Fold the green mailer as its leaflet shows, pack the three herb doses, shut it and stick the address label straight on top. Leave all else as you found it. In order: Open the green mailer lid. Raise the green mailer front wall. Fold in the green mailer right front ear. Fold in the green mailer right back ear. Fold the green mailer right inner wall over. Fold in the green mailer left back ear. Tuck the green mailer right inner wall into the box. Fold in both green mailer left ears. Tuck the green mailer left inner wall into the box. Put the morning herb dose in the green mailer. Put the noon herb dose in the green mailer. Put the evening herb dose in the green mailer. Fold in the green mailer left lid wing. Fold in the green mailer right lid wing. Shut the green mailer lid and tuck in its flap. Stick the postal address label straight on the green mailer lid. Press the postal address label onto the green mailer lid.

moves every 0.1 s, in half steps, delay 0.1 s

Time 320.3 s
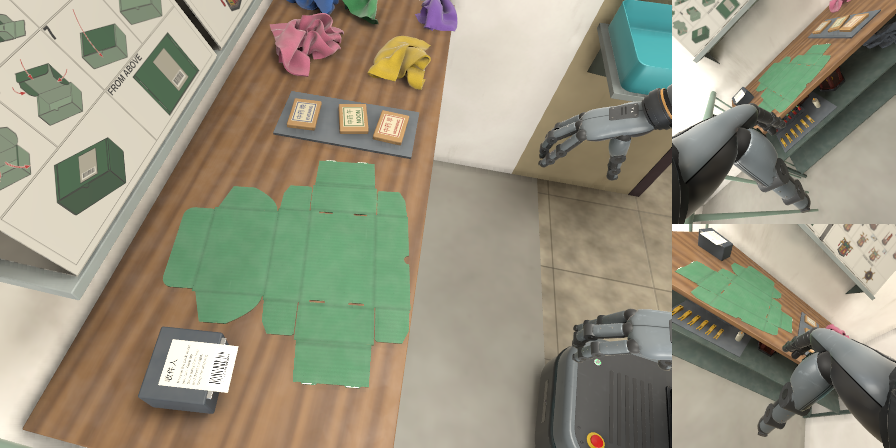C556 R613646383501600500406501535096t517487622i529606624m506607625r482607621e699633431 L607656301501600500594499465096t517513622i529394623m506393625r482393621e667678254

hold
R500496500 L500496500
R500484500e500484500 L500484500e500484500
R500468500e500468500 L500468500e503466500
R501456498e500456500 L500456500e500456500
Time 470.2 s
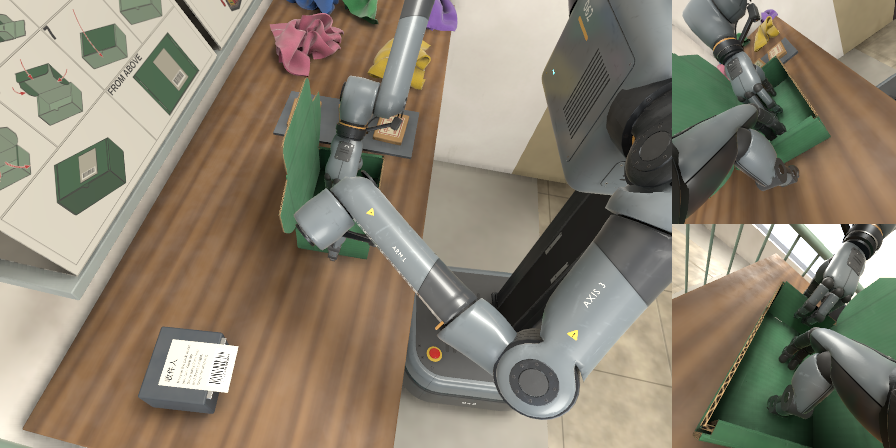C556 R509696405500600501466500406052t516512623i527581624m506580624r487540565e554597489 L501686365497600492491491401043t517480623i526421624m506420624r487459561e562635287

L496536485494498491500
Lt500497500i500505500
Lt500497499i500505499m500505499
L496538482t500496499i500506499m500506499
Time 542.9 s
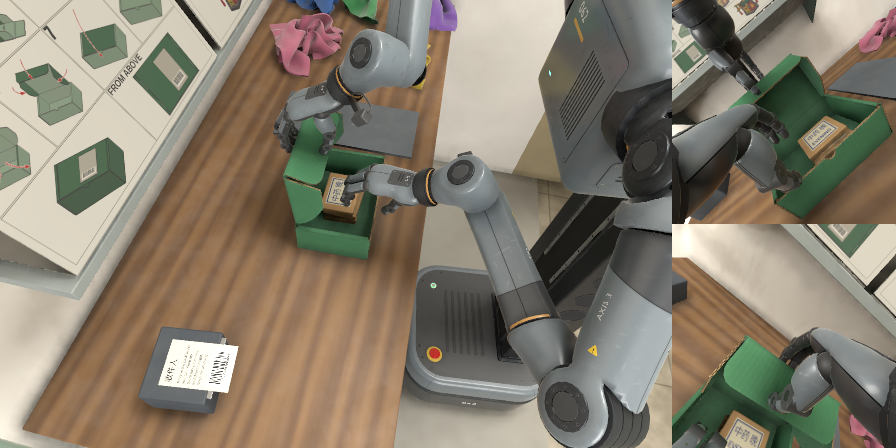C556 R488646394497600501402497520045t517516623i526578624m506578625r485578621e542550461 L519669378473595513587530460057t517489624i527416625m506415625r484413621e576633277

L490496439501536488500
L489496437501536488500
L487498436501534488500
Rt501502501 L483500435500534490500
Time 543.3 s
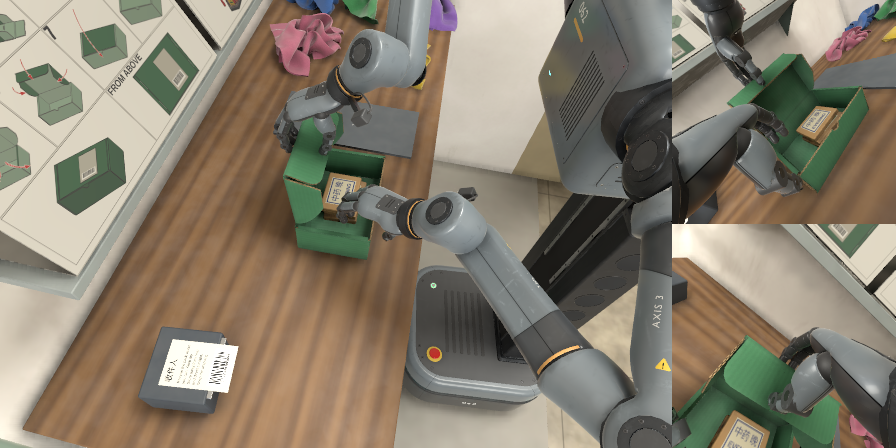C556 R488646394497600501402497520045t517516623i526578624m506578625r485578621e542550462 L517668363488597520573522435063t516493624i527413624m506414625r484413621e576601260

L477502434498536496500
L474504437498532503500
L478504449498524503500
L484504464498518503500
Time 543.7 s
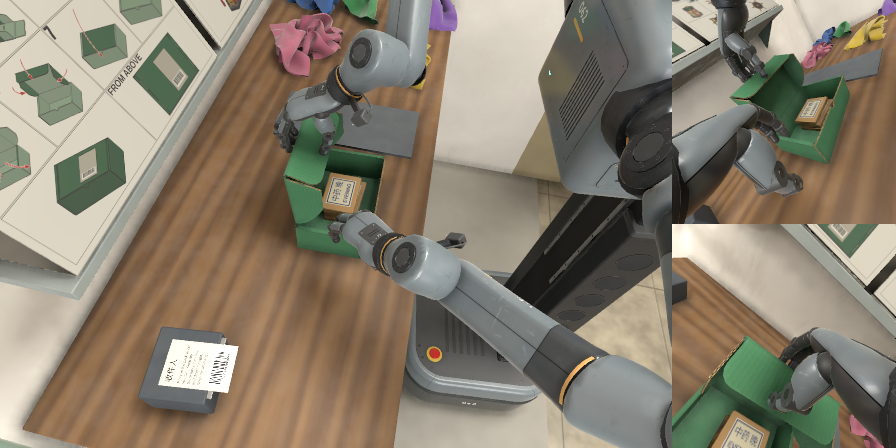C556 R488646394497600501402497520045t517516624i526578624m506578625r485578621e542550461 L513669350492598521555522419063t516493624i527413624m506414625r484413621e574583259

L486502472498514503500
Rt501501500 L487504473499514502500
L483504473499516502500
L474504474498518503500e467468515
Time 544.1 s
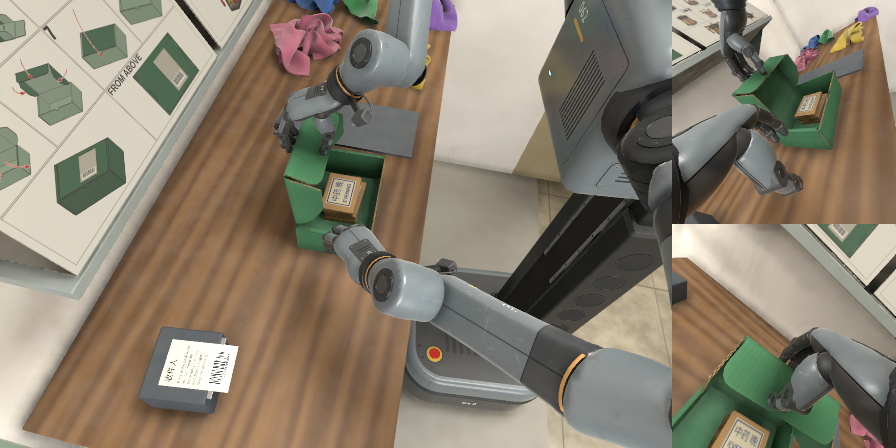C556 R488646394497600501402497520045t517516624i526578624m506578625r485578621e542550461 L510669345492597521546522414063t516493624i527413624m506414625r484413621e571576260

Rt500501499 L472504474496520502500
L466508478496522502500
L436510496496524502500
L409514516496524499500
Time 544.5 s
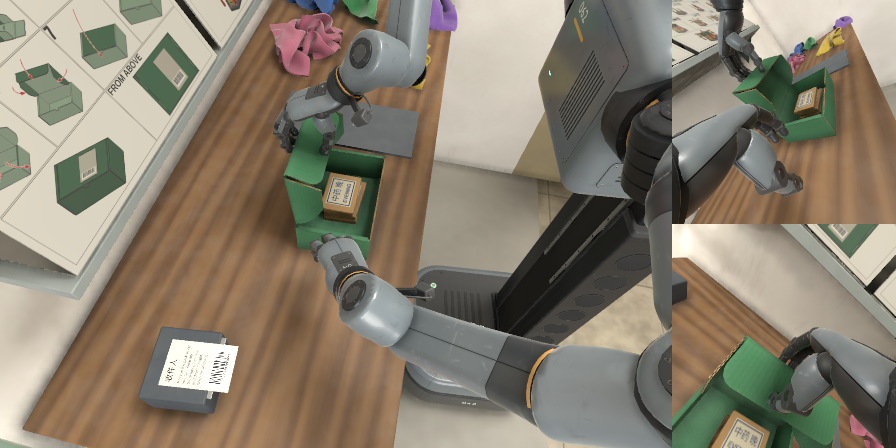C556 R488646394497600501402497520046t517516623i526578624m506578625r485578621e542550461 L502670340493598520531521407063t516493624i527413624m506414625r484413621e564571264

L397514526497526498500
L396512531497526498500
L400512531496524499500
L410514538497522500500
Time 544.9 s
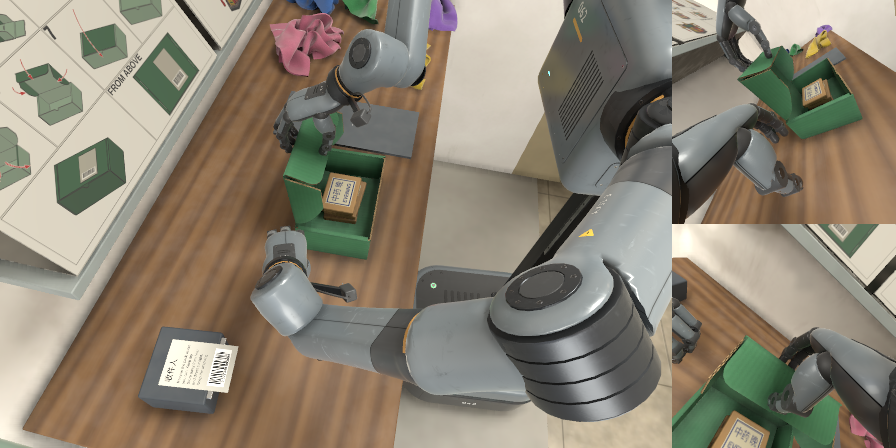C556 R488646394497600501402497520046t517515623i526578624m506578625r485578621e542550461 L478673347499598518510518402063t516493624i527413624m506414625r484413621e538576282

L439520560499520502500
L470528579498516503500
Rt501502500 L497534589499510502500
Rt501502501 L515536595499506502500
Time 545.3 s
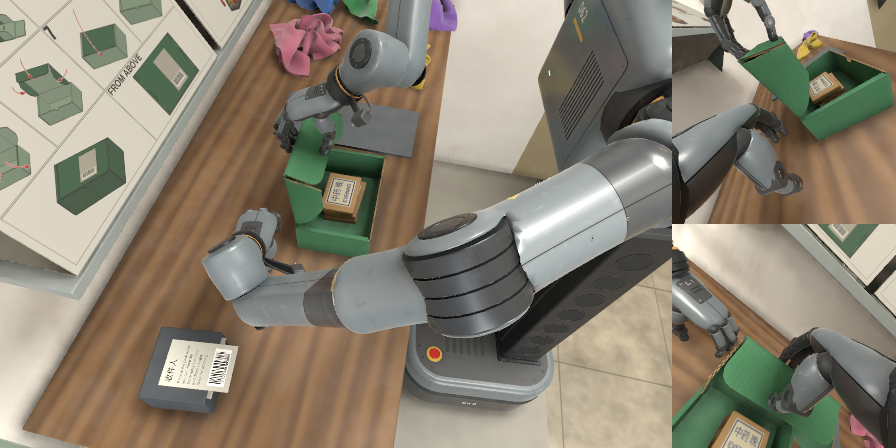C556 R488646394497600501402497520046t517515623i526578624m506578625r485578621e542550461 L470678361501598518498518402063t516493624i527413624m506414625r484413621e529583294

L522534595499506502500e478522551
L519530586500508503500e481522550
Rt501503500 L509518549
L502506514500500500500
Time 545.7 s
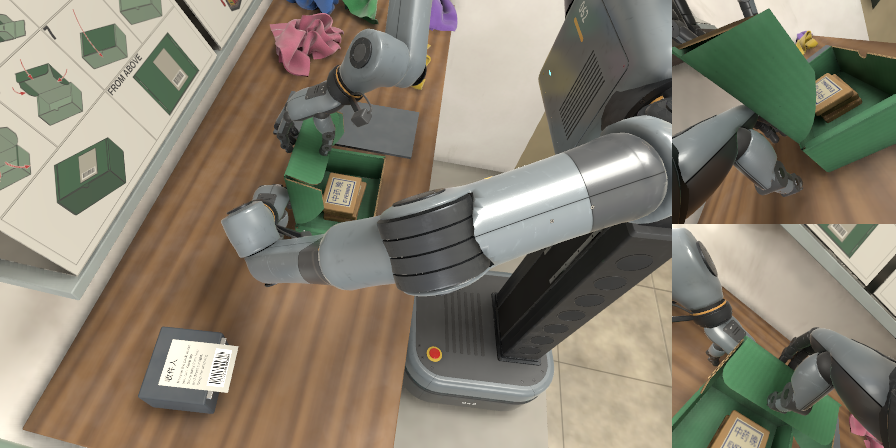C556 R488646395497600501402497520046t518516624i526578624m506578625r485578621e542550461 L474685381501598517492517402063t516493624i527413624m506413625r484413621e523589307

hold
Rt500502499 L501500498
hold
Rt500502500
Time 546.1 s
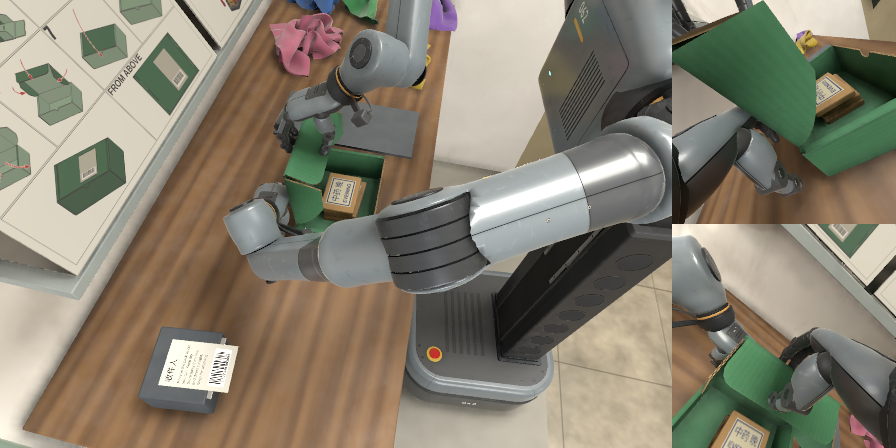C556 R488646394497600501402497520045t517516624i526578624m506578625r485578621e542550461 L474685381501598517493517402063t516493624i527413624m506413625r484413621e523589307

hold
hold
Rt499501500 L506502505
R503502500 L513502509
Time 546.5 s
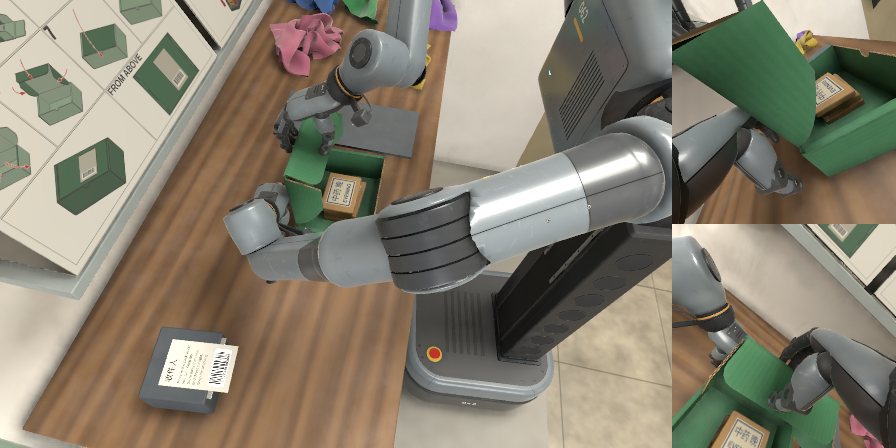C556 R488646394497600501402497520045t517516624i526578624m506578625r485578621e542550461 L475686381501598517493517402063t516493624i527413624m506413625r484413621e523589307

R512502497501500506500 L516500509
R525504493502500511500 L514500508
R536512491503502512500 L515500506
R544518490504502515500 L514502501
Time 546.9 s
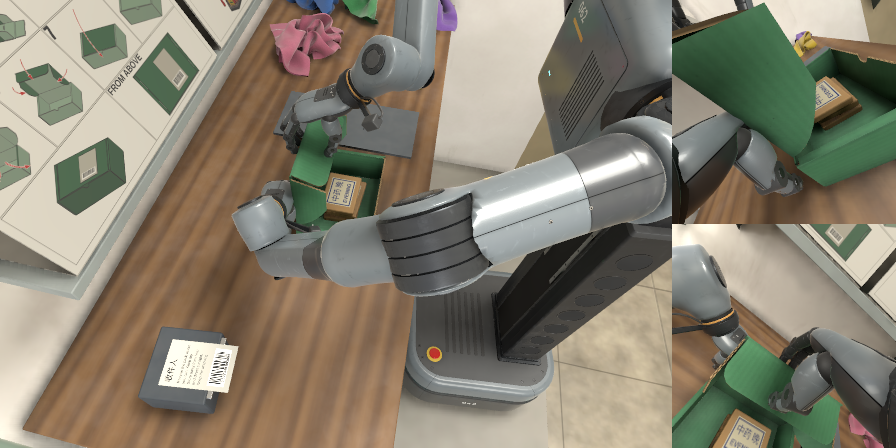C556 R492647393491600502403490521045t516517624i526578624m506578625r485578621e542551461 L478686383501598517493517402063t516493624i527413624m506413625r484413621e524588305

R548526488504500518500e484514474 L511502498
R548530488505500521500e481518464 L510502497
R547536490505500521500t501500499
R543542492505500521500e474554471 L501500498
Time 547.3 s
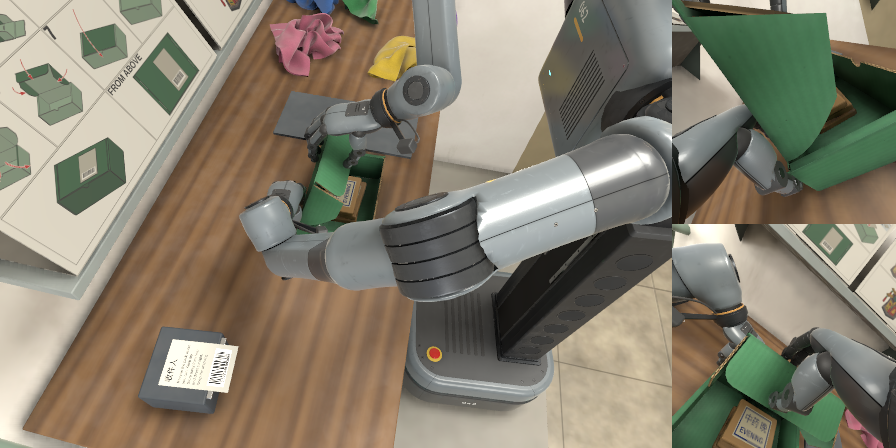C556 R501652391478597505405477520044t516518624i526578624m506578625r485578621e539553456 L480686383501598517493517402063t516493624i527413624m506413625r484413621e524588304

R540546492505500521500t501498500e473572473 Lt501500500
R535546493504500518500e478580476
R529544494504500518500t501498501e482580484
R524542495503500517500m500499500
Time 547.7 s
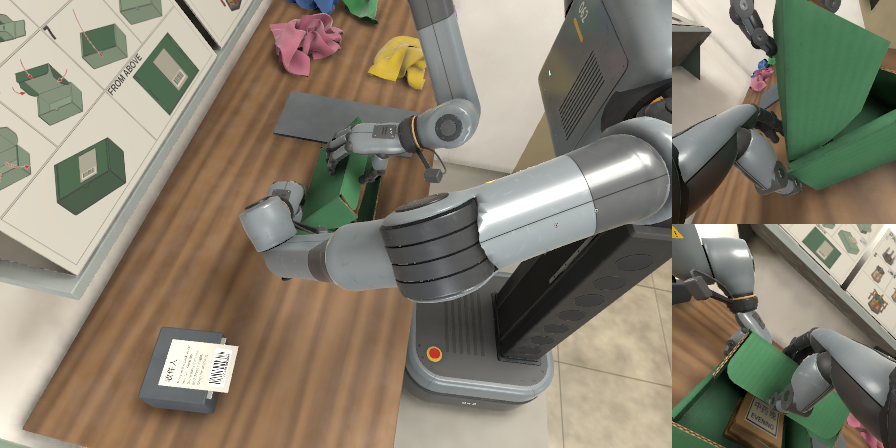C556 R509660390464593508409463519046t517516623i526578624m506578625r485578621e534567451 L480686382501598517493517402063t516493623i527413624m506413625r484413621e524588304

R518538496502500514500i500499501
R512534497502500511500t501501500i500500501r500498500
R507530498502500501500t500506500i500498500r500495500 Lt501500500
R503528500498500489500t501509499i500496499
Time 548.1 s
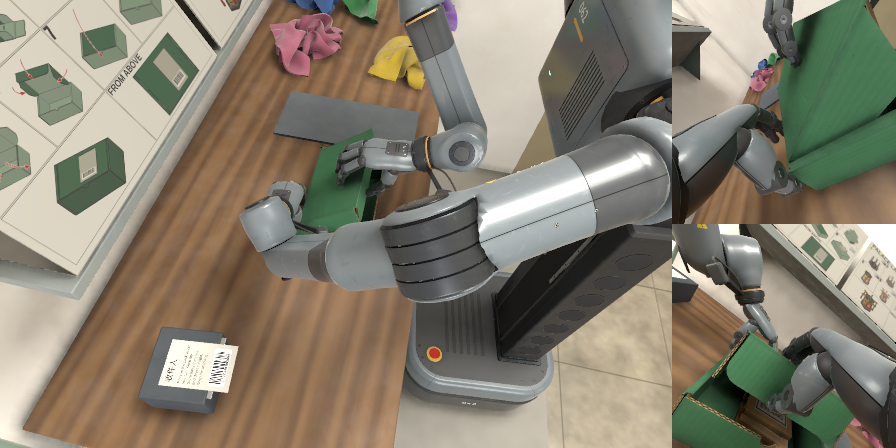C556 R513668389456589510413455518049t517513624i526579625m506578624r485576621e532580445 L480686382501598517492517402063t516493623i527413624m506413625r484413621e524588304

R502526501495500479500i500497499r500499500e501508526
R502522501493500475500m500498500e505516541
R507520500495500479500r500499500e505516534 Lt502500500
R514518498498500486500t500506500r500499500
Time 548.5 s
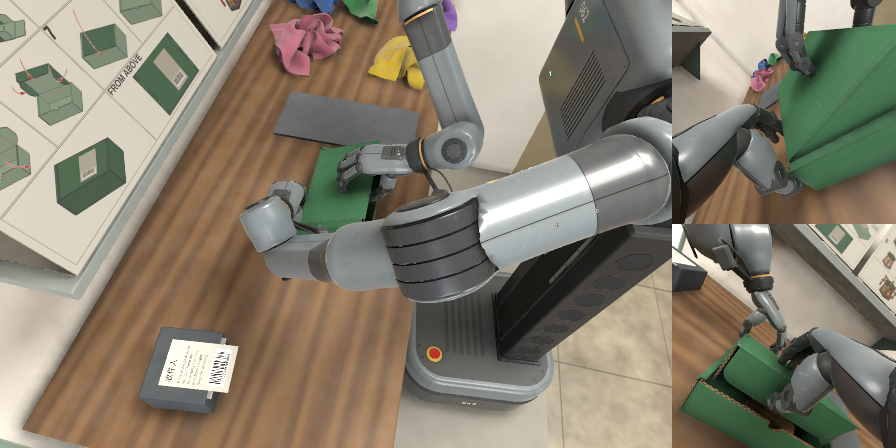C556 R514672388469595507407468519046t517516623i526576624m506579625r485575621e533582451 L480686383501598517492517402064t516493623i527413624m506413625r484413621e524588304

R521518495499500494500t500504500i500500501m500498500
R526520494499500502500i500499500
R526524494499500504500t500506499i500497500m500495499
R522524496501500506500t500505499r500499500
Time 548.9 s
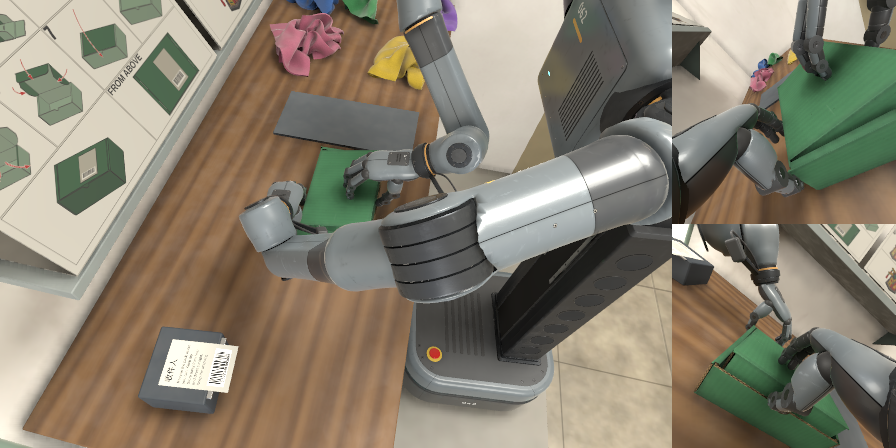C556 R519676387469595506407468519043t517519623i526577624m506580625r485574621e533587449 L480686383501598517492517402064t518493623i527413624m506413625r484413621e524588304

R517526497501500506500t500502500r500503500 Lt500500501
R507526498501500506500t500499500
R503524500t500495501i500502500m500499500r500503500
R502518501 Lt499499500
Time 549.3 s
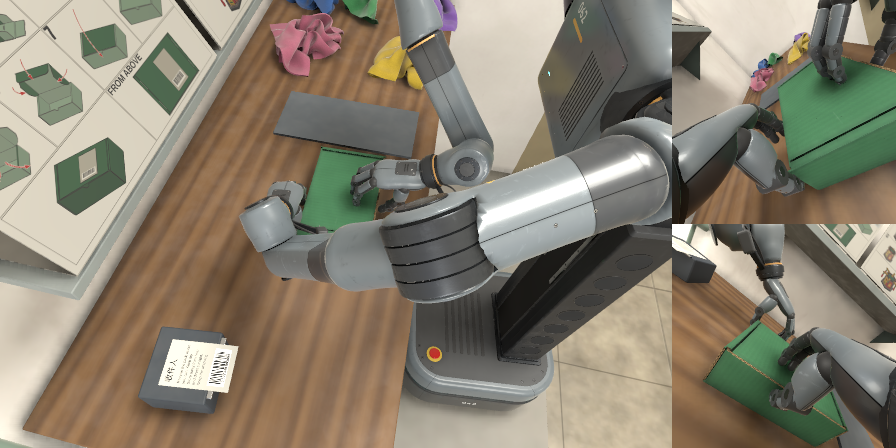C556 R521681387464593507409464519041t517519623i526576624m506578624r485577621e533593446 L480686382501598517493517402064t518494624i527413624m506413625r484413621e524588304

R502514501500500497500i500503500r500501500e502512507
Rm500499501
Rm500498501
Rm500497501 Lt501499499
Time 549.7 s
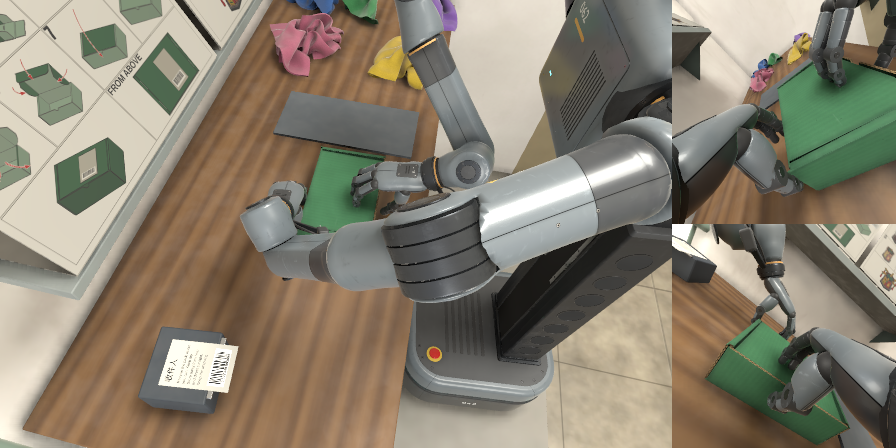C556 R521681387464593507409463519047t517516624i526578624m506580624r485578621e533594446 L480686382501598517492517402064t516494624i527413624m506413625r484413621e524588304

Rm500496501
R497506500i500500501 L497496500
R498486503 L490470497t501499500
R496462512499498494500t500503500i500498500r500497500 L485440489t500498500i500504500m500503500r500503500
R489446539499492494500t500505500i499494500m500494500r500495500 L500422473i499509500m500508500r501508500
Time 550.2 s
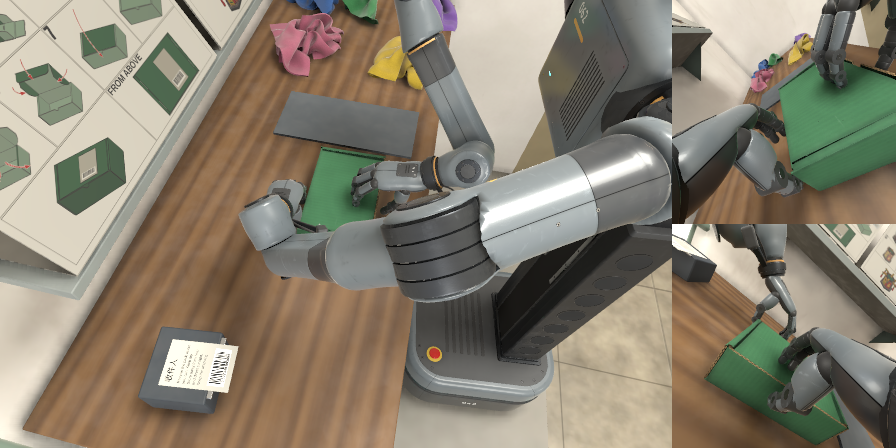C556 R521680387465593508409464519046t517516624i526578625m506577625r485578621e533593447 L479683382501598517493517402063t517493623i527413624m506413625r484413621e524586304

R486448567499486494500t500505500i499494500m500494500r500495500e521440604 L521418454t500499500i499513500m500512500r501512500
R483454581499482492500t500505500i499494500m500495500r500495500 L533418445i499512500m500512500r501512500
R481460587499482492500t500503499i500497499m500499499e571466651 L534426446t500494500i500501500m500500499r500505500
R481460587499482492500t501512498i499493499m500496499e599482659 L522454466t501483499i500503499m500500499r500503500
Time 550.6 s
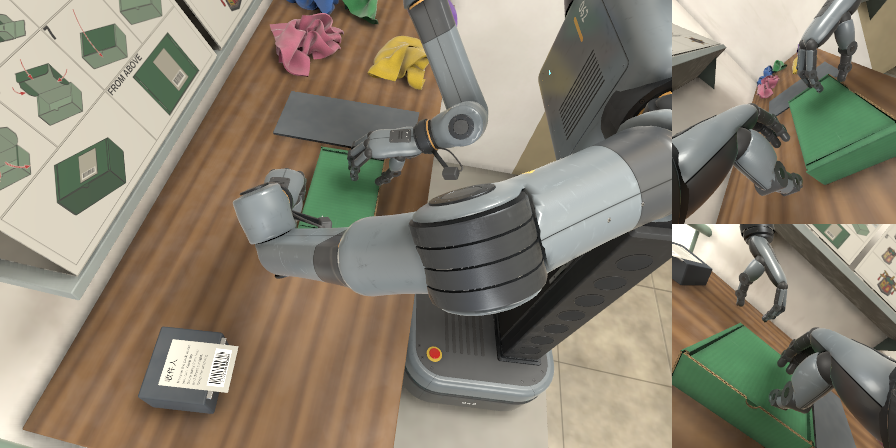C556 R518670400469595504405469510034t517521624i526572625m506571625r485572621e537580466 L482666373501599517492517402049t517491623i526426625m506425625r485425621e530572293

R482462583499484492500t500502500i500498500m500499500e611480633 Lt500495500i500503500m500504500r500504500
R487476552500490497500t500506499i500495499m500497500e573486576 L500498500t500496501m500504501
R494494518500496500500t499496500i500502500m500501500 Lt499497501m500504501r500502500
Rt500496500m500501500 L498502496i500501500m500502500
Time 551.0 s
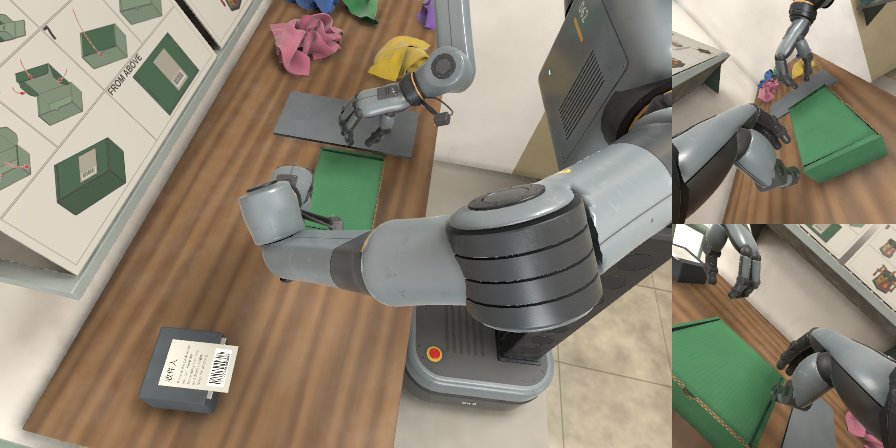C556 R515662416474597500403474500022t517528623i525566624m506568624r485570621e558576494 L485660369501599517492517402036t517482624i526430624m506428625r485430621e533567289

Rt500496501 Lt500498500
Lt501488498i499507499m500504499
Lt500498500i500501500m500501500
R502502504 L500498503i500499500
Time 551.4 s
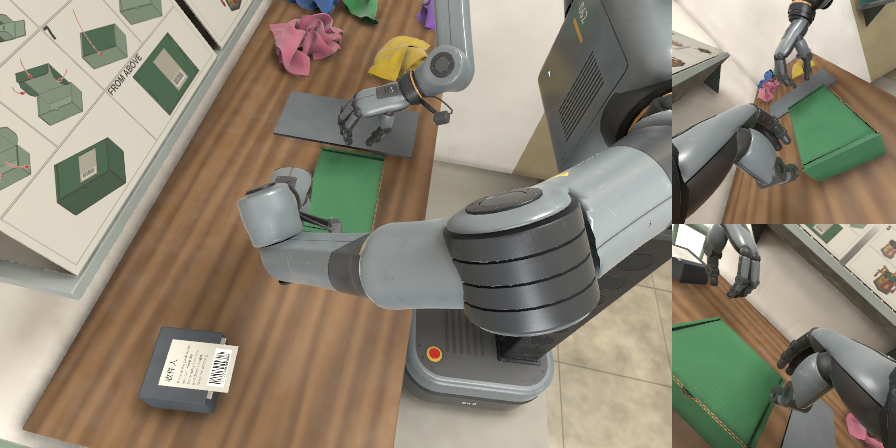C556 R515662416474597500403474499029t517524623i526569624m506569624r485570621e558576494 L485660369501599517492517402028t517476624i525432624m506431624r485430621e533567289

hold
R500500500 Lm500499500
hold
hold
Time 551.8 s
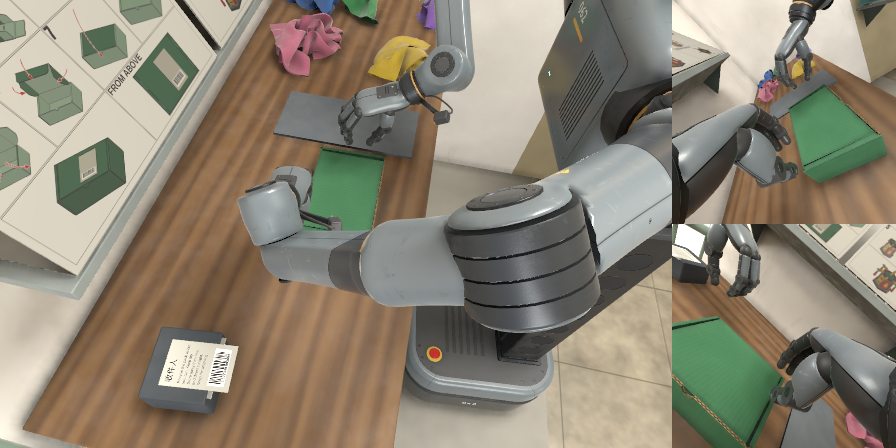C556 R515662416474597500403474499029t517524624i526569624m506569624r485570621e558576494 L485660369501599517492517402028t517476624i526431624m506431625r485430621e533567289

hold
R499502519499488494500t500495500i501506500m500506500r500505500e534488528 L498498469508486503500
R496502539501474488500t500490500i501511500m500510500r499510500e572480550 L496498438512472507500
R497500545502468487500i501509500m500509500 L495496425514466508500
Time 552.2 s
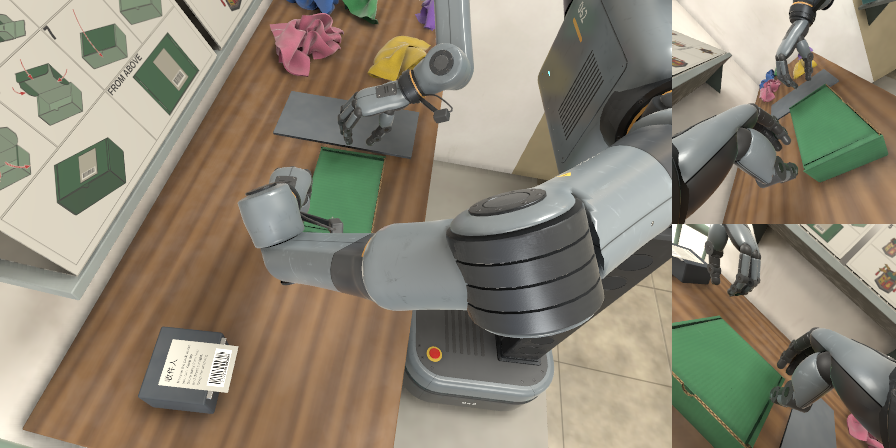C556 R514663418476597499403476496031t517523624i526571624m506571624r485571621e561575496 L484660367500598519496519402029t517476624i526431624m506430625r485430621e535568286

R498500543501470486500 L496496428514466508500
R496502546501470486500 L493498428514466508500
R493502547501470486500 L490500429512466507500
R494502545501470486500e545480513 L492500430512466507500
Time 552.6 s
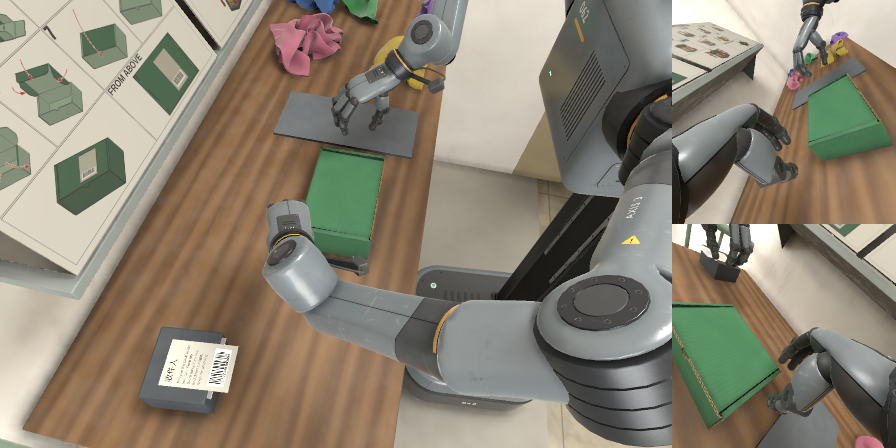C556 R514663427487599496405487473049t517514624i527579624m506580624r484580621e576569504 L482659350488595528520530407029t517476624i526431624m506430625r485430621e550572271

R495502544501470486500e534484508 L493498431514466508500
R495502544501470486500e517476500 L493498428514466508500
R495502541501470486500e500464490 L493500431511468508500
R495502531501476488500 L494500444508474506500
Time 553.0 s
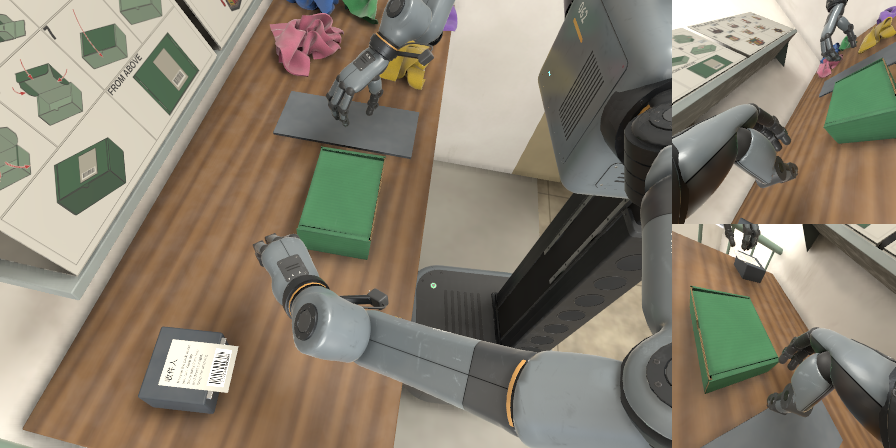C556 R514664439502600495414499449049t517514624i527579624m506580624r484580621e583562505 L480658332473591533544542420029t517476624i526431624m506430625r485430621e567575262

R495500524500484493500 L495500459506482505500
R492500524502488494500 L495500466505484504500
R495502521502488494500 L496500468505484504500
R502502511501490496500 L497498453508478506500
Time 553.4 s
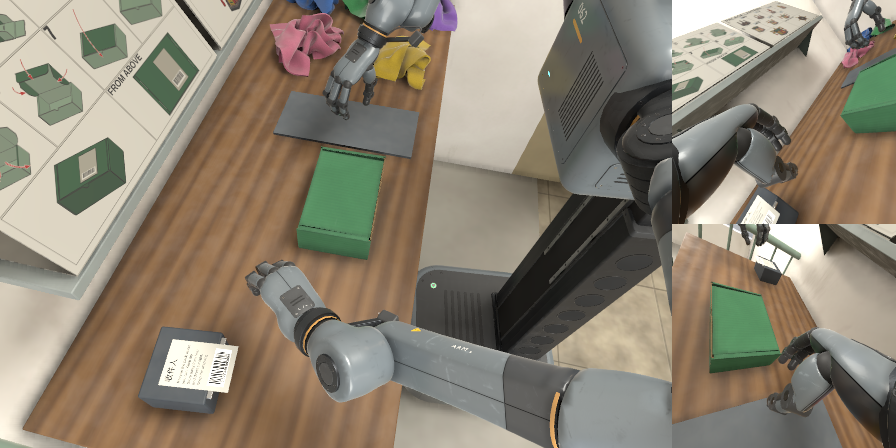C556 R513664444507600496421503439049t517514624i527579624m506580624r484580621e580556502 L479658324466588533553547429029t517476624i526431624m506430625r485430621e571575260

L495498439512470507500
L492498430512466507500
L492500430512466507500
L492500430512466507500
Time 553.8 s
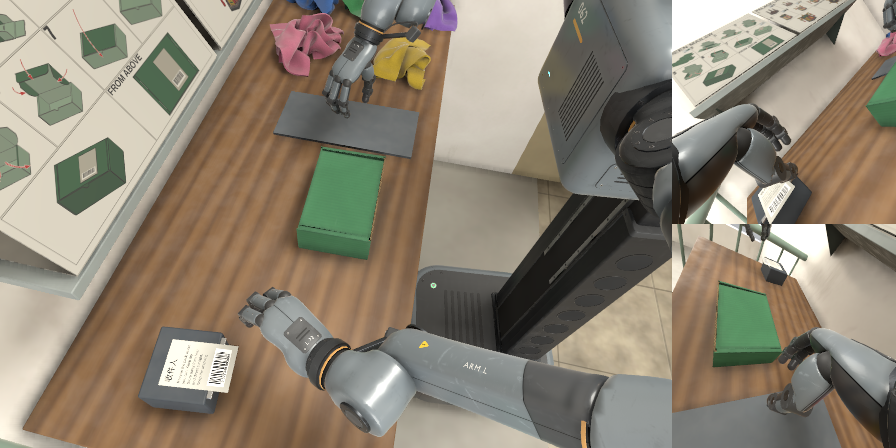C556 R513664445510599496424505435049t517514624i527579624m506580624r484580621e579554500 L477658311455584532564555445029t517476624i526431624m506430625r485430621e576572259

L491498431511466508500
L494498454506478505500
L499500482502492501500
hold
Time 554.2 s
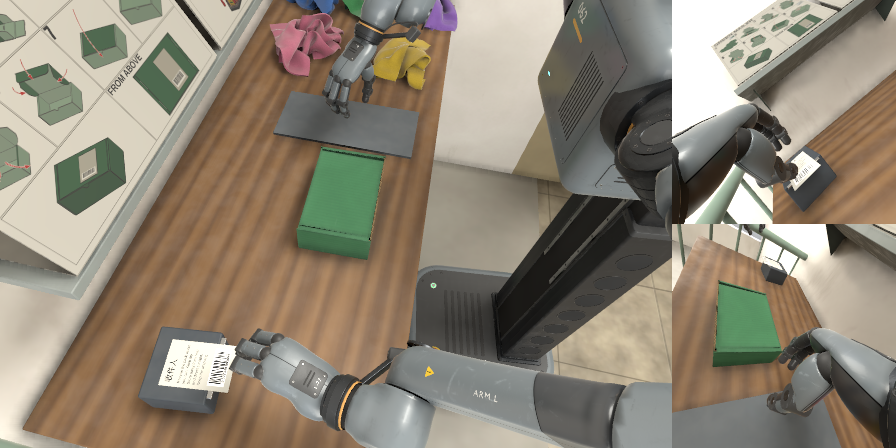C556 R513665445510599497424505435049t517514624i527579624m506580624r484580621e579554500 L475657297445579527571562465029t517476624i526431624m506430625r485430621e578571259

hold
L500500503500500500500
hold
R500498500 L500500500
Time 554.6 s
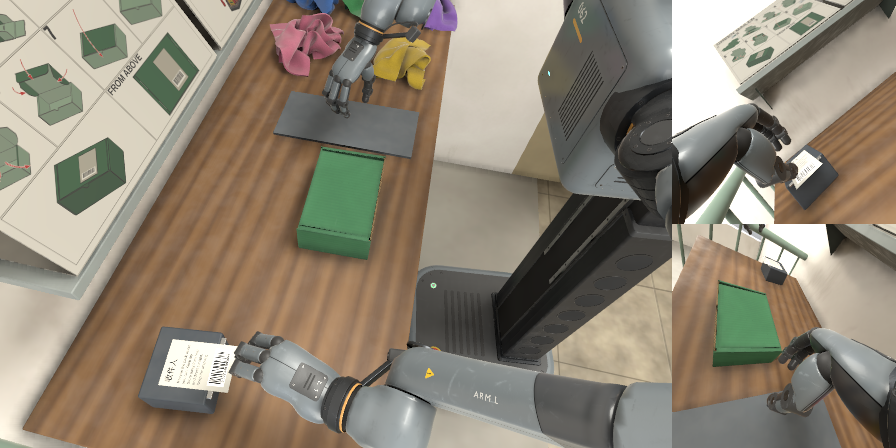C556 R513665445510599497424505435049t517514624i527579624m506580624r484580621e579554500 L475657297444579527571562466029t517476624i526431624m506430625r485430621e578571259

R498498499
hold
hold
L492530504507496515500e472530502
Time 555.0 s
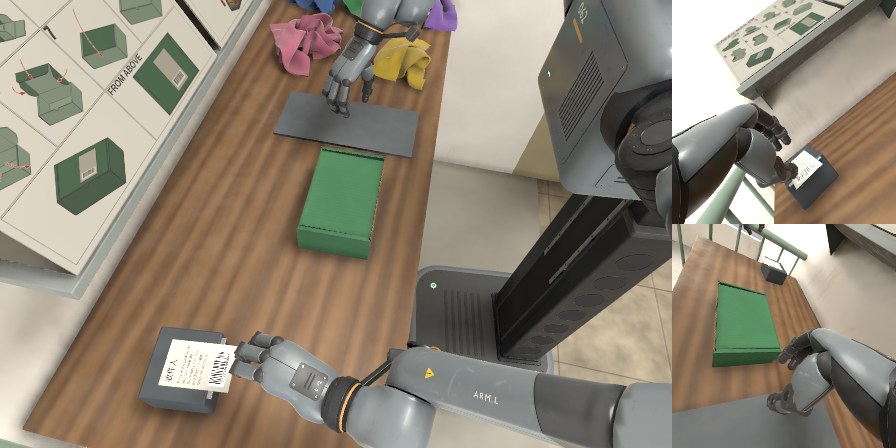C556 R513664445510599497424505435049t517514624i527579624m506580624r484580621e579554500 L475657297444579527571562466029t517476624i526431624m506430625r485430621e578571259

L484562505512492528500
L480576507514490532500
L480576507514490532500
L476566510512492531500
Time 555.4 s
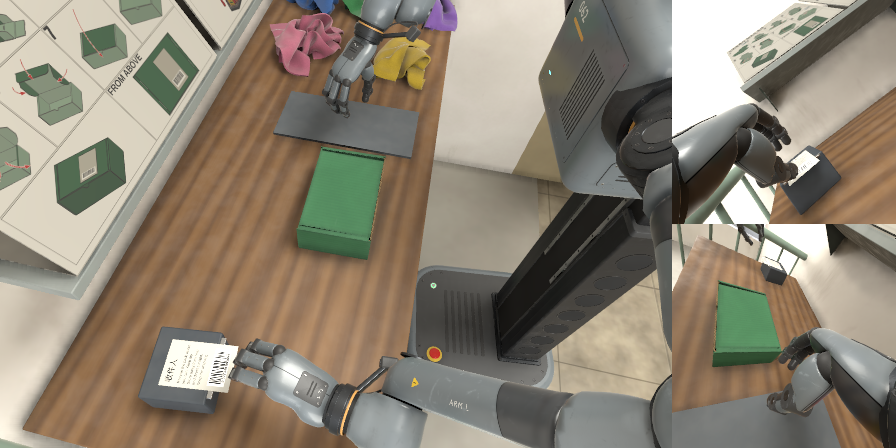C556 R513664445510599497424505435049t517514624i527579624m506580624r484580621e579554501 L471667298431566529561575474029t517476624i526431624m506430625r485430621e569583260

L473556513510492527500
L467536515507494515500
L461520516502498504500
L455508517e472520522
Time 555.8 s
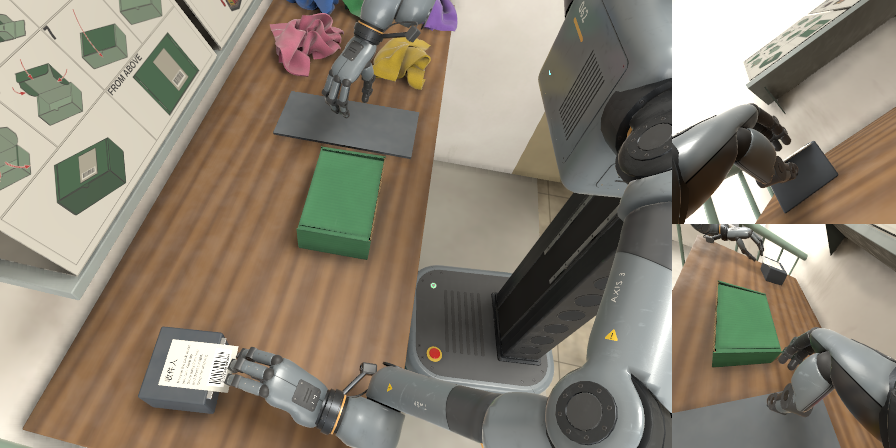C556 R513664445510599497424505435049t517514624i527579624m506580624r484580621e579554501 L464679301418550530547587484029t517476624i526431624m506430625r485430621e560605267

L459506515e473516520
L474504508
hold
hold
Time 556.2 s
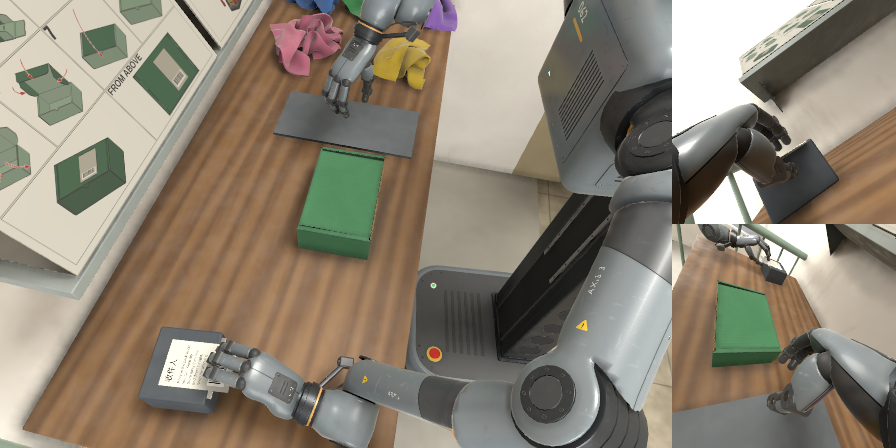C556 R513664445510599497424505435049t517514624i527579624m506580624r484580621e579554501 L457681303419550530547587483029t517476624i526431624m506430625r485430621e557607270

Lt500496500i500501500m500503500r500503500
Lt500494500i500504500m500505500r500505500
Lt500494500m500505500r500505500
Lt500495500i500504500m500505500r500505500
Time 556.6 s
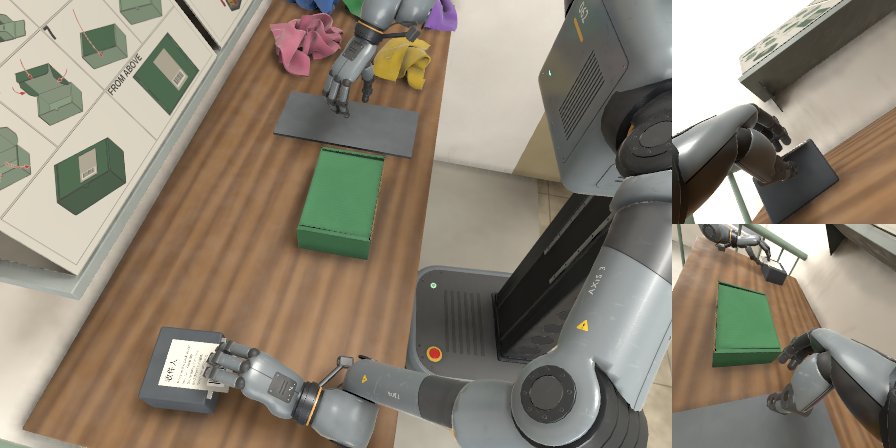C556 R513664445510599497424505435049t517514624i527579624m506580624r484580621e579554500 L457681303418550529547587483022t517472624i525433624m506434625r486434621e557607270

Lt500495500i500504500m500505500r500505500
Lt500495500i500504500m500505500r500505500
Lt500495500i500504500m500505500r500505500
Lt500495500i500504500m500505500r500505500
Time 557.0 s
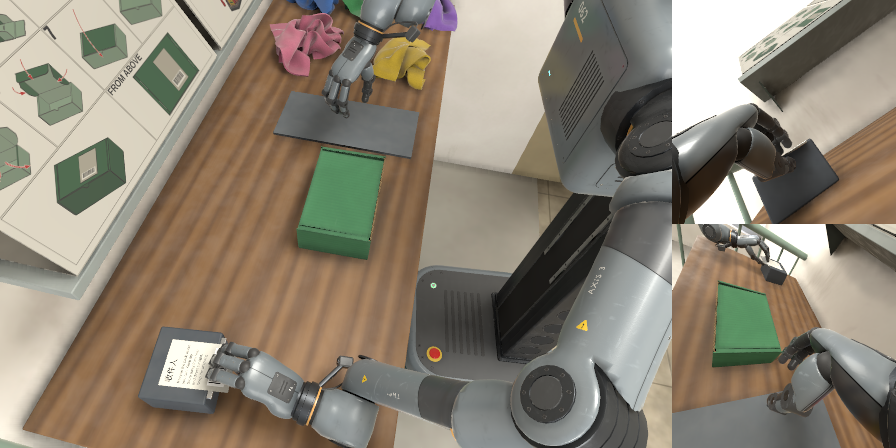C556 R513664445510599497424505435049t517514624i527579624m506580624r484580621e579554500 L457681303418550529547587483010t517466624i525438624m506440625r486440621e557607270

Lt500495500i500504500m500505500r500506500
Lt500495500i500504501m500500499r501506500
Lt500499499i500504500
Li499506499r500501499
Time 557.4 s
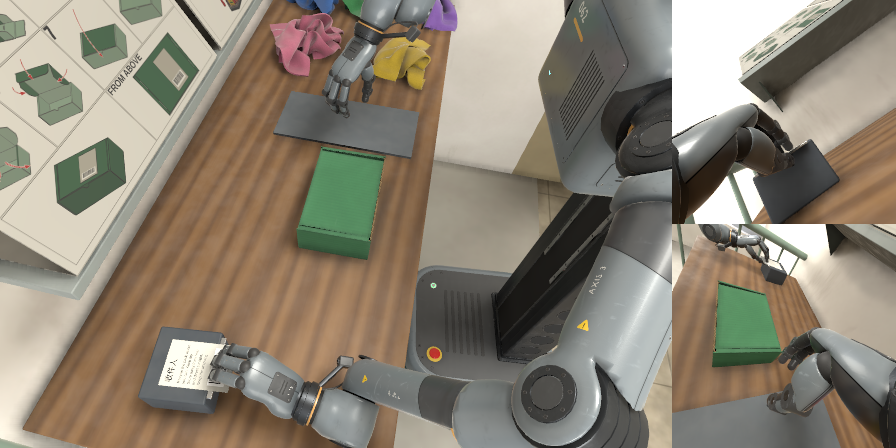C556 R513664445510599497424505435049t517514624i527579624m506580624r484580621e579554500 L457681303418550529547587483003t517462624i524442625m506442625r487445622e557607270

Lt501494498i500503499m500503500r500503499
Lt501489497i500503498r500503499
Li500503498m500503499r500502499
Lt501492498i500505498m500503499r500504498
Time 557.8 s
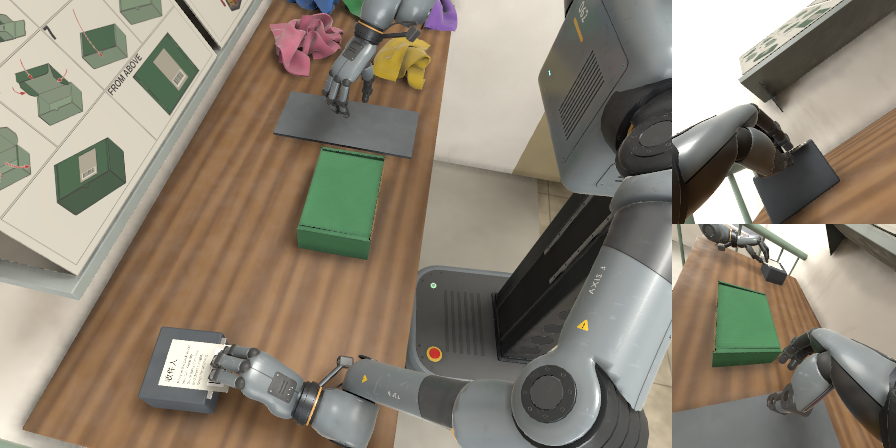C556 R513664445510599497424505435049t517514624i527579624m506580624r484580621e579554500 L457680303418550529547587483000t517460623i524443625m506443625r487445622e557607270

Lm500504498
hold
Lt501494498r500503499
L500502500
L500490500
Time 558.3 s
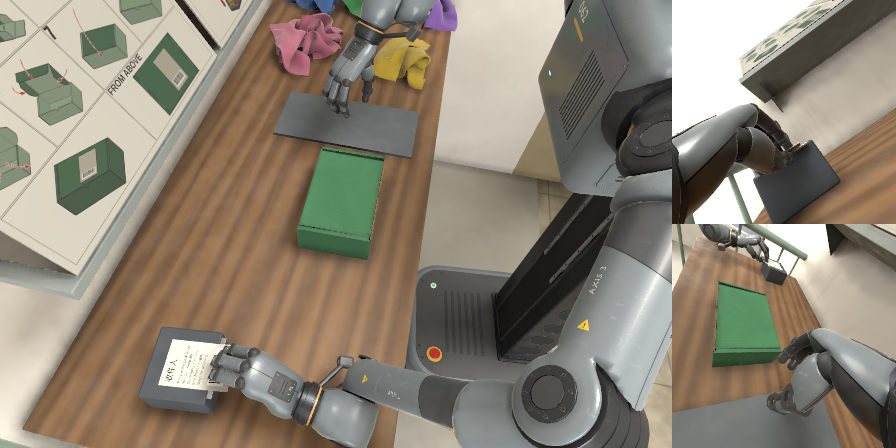C556 R513664445510599497424505435049t517514624i527579624m506580624r484580621e579554500 L457680303418549529546587483000t517458623i524443625m506443624r487445622e557607270

L500474500
L503460500
L508450499
L512440497
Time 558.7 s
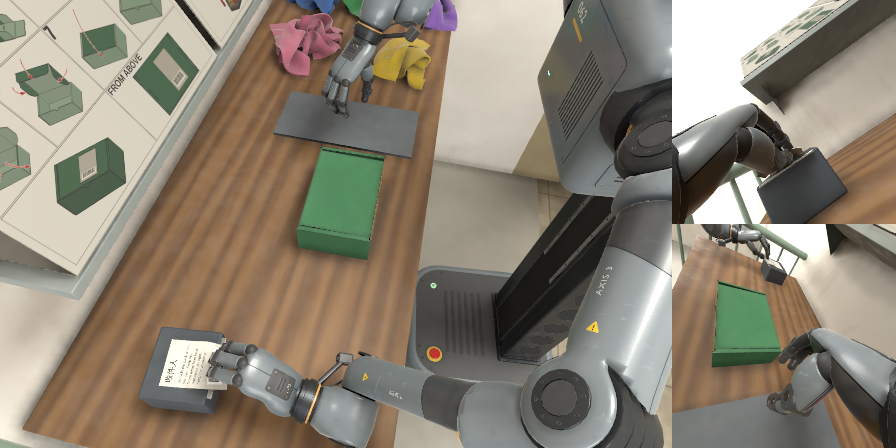C556 R513664445510599497424505435049t517514624i527579624m506580624r484580621e579554500 L457674303419550529547587483000t517457623i524445624m506445624r487448621e559600267

L514432498
L518432506
L526438519
L536456549503502500500t501496499e514462491
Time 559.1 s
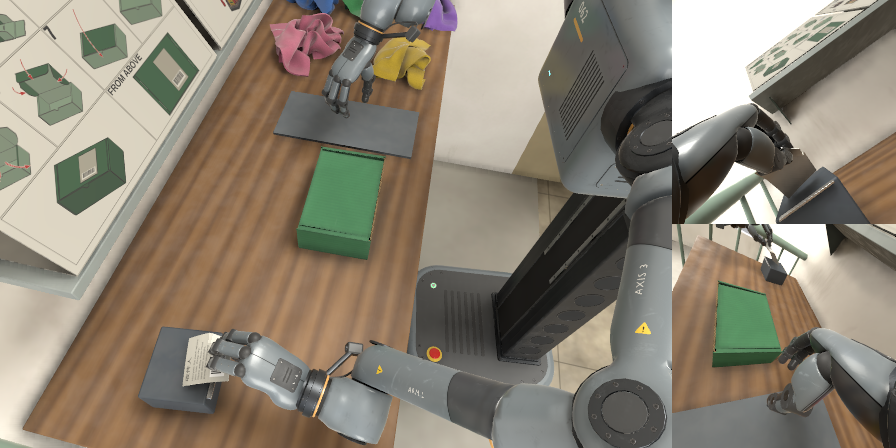C556 R513664445510599497424505435049t517514624i527579624m506580624r484580621e579554500 L461659304418550529547587483000t517457623i524445624m506445624r487448621e565589262

L543476576e504482498
L545490587504502501500e497496500
L547498591
R499502502 L546502593504502498500
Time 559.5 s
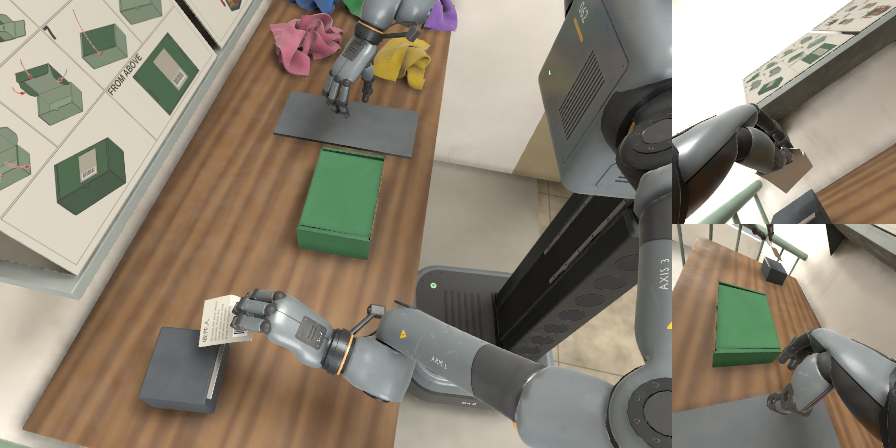C556 R513664445510599497424505435049t517514624i527579624m506580624r484580621e579554500 L471655320419549531547587485000t517457623i524445624m506445624r487448621e565587262

R497502500 L547502591504504498500
L547500591503504500500
R500500500 L546500590503502500500
L546500590504502501500
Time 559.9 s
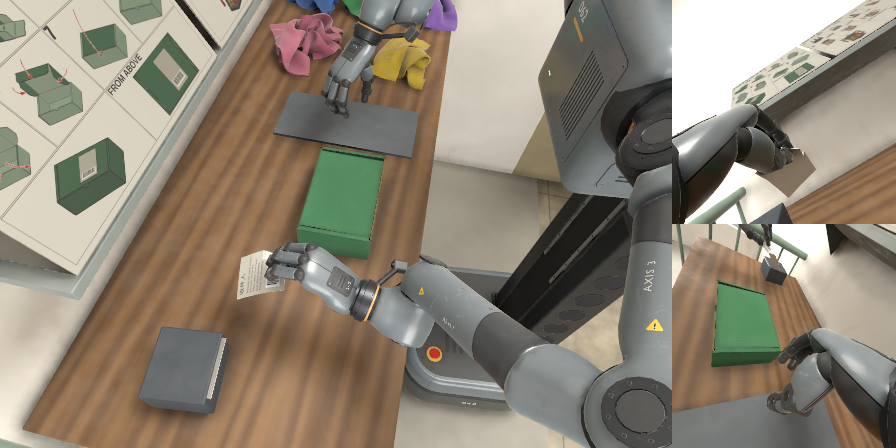C556 R512665445510599497424505435049t517514624i527579624m506580624r484580621e579554500 L480655338420550533548587486000t517457623i524445624m506445624r487448621e563591263

L547500591504504501500e473540520
L547500591504504498500e468540526
L547500591
L547502591503502500500
